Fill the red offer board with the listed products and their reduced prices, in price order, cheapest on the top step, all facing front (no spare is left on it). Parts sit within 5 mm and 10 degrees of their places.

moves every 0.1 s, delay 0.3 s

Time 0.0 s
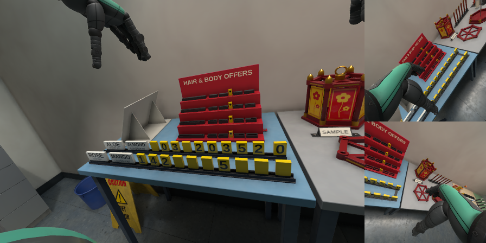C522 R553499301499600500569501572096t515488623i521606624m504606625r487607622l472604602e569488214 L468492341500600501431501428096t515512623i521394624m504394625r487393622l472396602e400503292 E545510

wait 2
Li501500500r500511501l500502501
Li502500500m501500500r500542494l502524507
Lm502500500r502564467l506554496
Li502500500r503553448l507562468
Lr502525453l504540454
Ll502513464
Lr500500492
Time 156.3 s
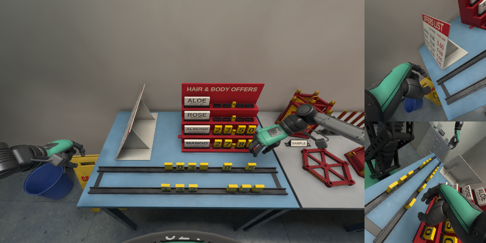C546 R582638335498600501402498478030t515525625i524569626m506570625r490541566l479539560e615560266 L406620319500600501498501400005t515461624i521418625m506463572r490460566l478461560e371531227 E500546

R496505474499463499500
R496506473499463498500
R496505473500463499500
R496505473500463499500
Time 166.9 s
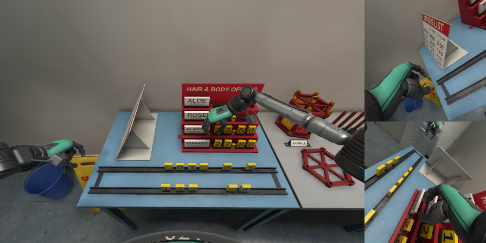C546 R535632357499600499400499496030t515524625i523569625m506569625r490540566l479539560e592565288 L406621319500600501498501400005t515461624i521418625m506463572r490460566l478461560e371531227 E500546

R492514478500463499500
R491514478500463500500
R491514478500463500500
R492514478500463499500e479499506
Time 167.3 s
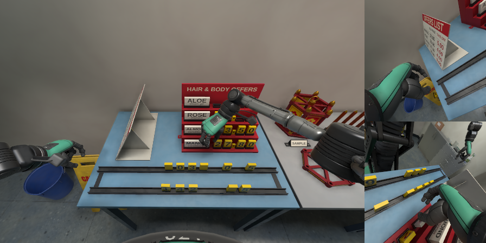C546 R532637348500600499416499446030t515524625i523569625m506569625r490540566l479539560e583566293 L406621319500600501498501400005t515461624i521418625m506463572r490460566l478461560e371531227 E500546

R492513478500464499500
R493512479500467500500
R493511482500471500500
R495508487500479500500
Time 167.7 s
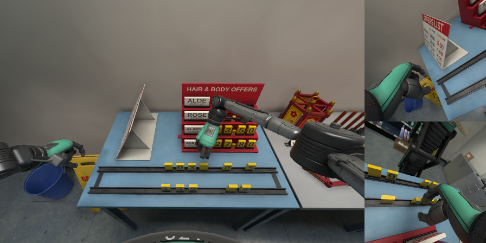C546 R528644338500600499461500408030t515524625i523569625m506569625r490540566l479539560e571567296 L406621319500600501498501400005t515461624i521418625m506463572r490460566l478461560e371531227 E500546

R497503494500489500500
R499501498
hold
hold
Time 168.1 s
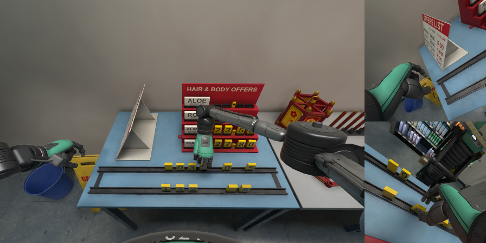C546 R525648332500600500495500400030t515524625i523569625m506569625r490540566l479539560e568569297 L406621319500600501498501400005t515461624i521418625m506463572r490460566l478461560e371531228 E500546

hold
R500509500t500507500i500495500m500494500
R500518499500501499500t500512500i500489500m500489500
R500518499t500505499i500498500m500498500
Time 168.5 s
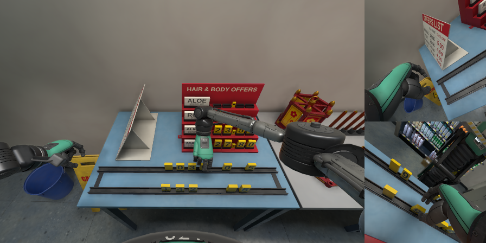C546 R525648331500600500498500400030t515524625i523569625m506569625r490540566l479539560e568569297 L406621319500600501498501400005t515461624i521418625m506463572r490460566l478461560e371531227 E500546

R500510500t500512497i499494499m500494498r500501498l500501498
R500504501t499503500i500496500m500496500r500501500l500501500
R500501500t500505499i500496499m500496499
Rt501511496i499494498m500494498r500500498l500500499
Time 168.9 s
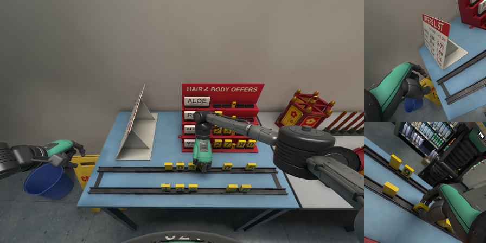C546 R525654331501600499497499400015t516533624i523562625m506563625r490540566l479539560e565571296 L406621319500600501498501400005t515461624i521418625m506463572r490460566l478461560e371531227 E500546

Rt502520492i499492497m500493496l501500497
R500499500t502518492r500500497
R500496500t502518493i499491497m499492496r500500497l501501498
R500488500t502518493i498489496m499490496r500500497l500500498
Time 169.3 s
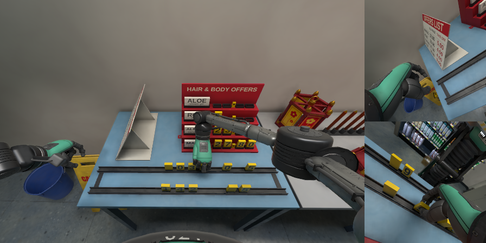C546 R525655331501600500498500400007t516537623i523559625m506559625r490541564l479540558e564571296 L406621319500600501498501400005t515461624i521418625m506463572r490460566l478461560e371531228 E500546

R501480501500502500500l500500498
R505474507500511500500r500500497l500500498
R508473513500521500500e520488502
R511477518500529500500i498490497m500491496r500501497l500501498
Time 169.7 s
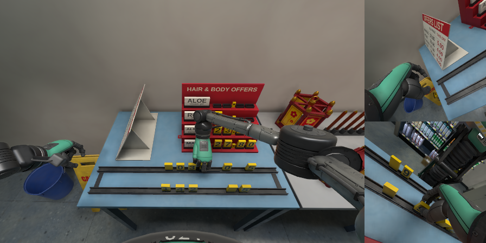C546 R525652331501600500497500400007t516538623i524559625m506559625r490541561l479540555e565571296 L406621319500600501498501400005t515461624i521418625m506463572r490460566l478461560e371531227 E500546

R512481521500533500500
R514484522500535501500t502517494i499491497l500501498
R513484521500535501500t501516494m499492496r500501498
R513484520500534500500t501515495
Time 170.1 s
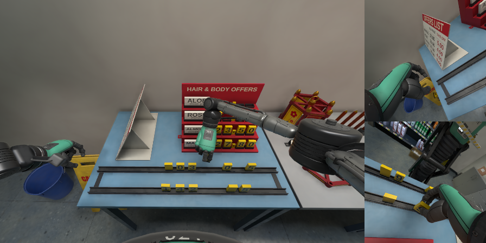C546 R529640338501600500460500408006t516538623i523559625m507559625r490541558l478541553e575566296 L406620319500600501498501400005t515461624i521418625m506463572r490460566l478461560e371531227 E500546

R513484521500534500500t501514495i499492497m499493497r499501499e523493493
R513484521501534500500i498493497r499501499
R513484522501534500500t501514495m500494497
R513484521500534501500
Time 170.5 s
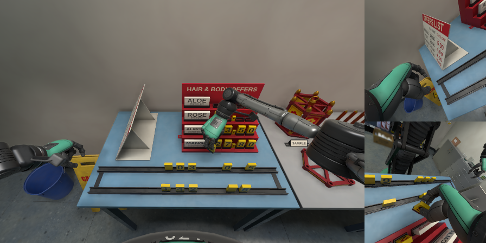C546 R534634347501600499421500439007t516537624i524559625m506559625r490542556l478541551e584564293 L406620319500600501498501400005t515461624i521418625m506463572r490460566l478461560e371531227 E500546

R513484521500534501500i499493498
R512484520500534500500t502515494m499493497
R512484521501534500500e521490489
R512483521501535500500t502516494i499491497m499492497
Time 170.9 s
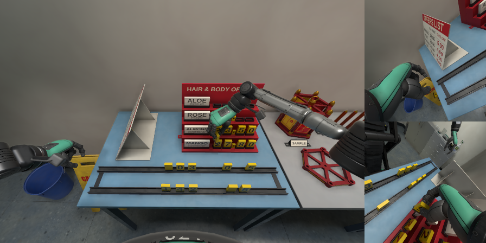C546 R539628355500600499402500478007t516537624i523559625m507559625r490543556l478542551e591563290 L406620319500600501498501400005t515461624i521418625m506463572r490460566l478461560e371531227 E500546

R513483521501535500500
R513484520500534501500
R513484521500534501500
R512484521500534500500
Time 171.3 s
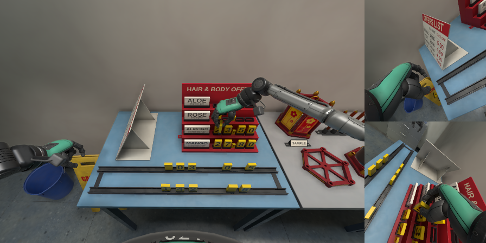C546 R544622363501600499404501527007t516538623i523559625m506559625r490543556l478542551e599559285 L406620319500600501498501400005t515461624i521418625m506463572r490460566l478461560e371531227 E500546

R511484521501535500500t501515495
R512484521501535500500
R512484521500535500500e500487504
R512483521500535500500t501514495i499492497m500493497
